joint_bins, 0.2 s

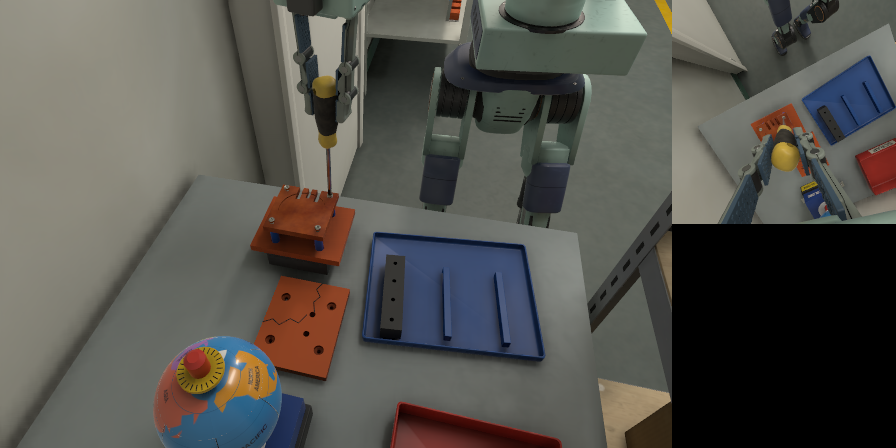R joints 46 25 7 94 -3 61 160, 411 -334 267, 0 -1 -100, 31 95 -1, 32. Torso joints 396. Base. Camera 902 -241 589, -65 -12 -75, -14 99 -3

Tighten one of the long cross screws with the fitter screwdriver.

132 127 133 126 126 132 101 43 128 128 128 128
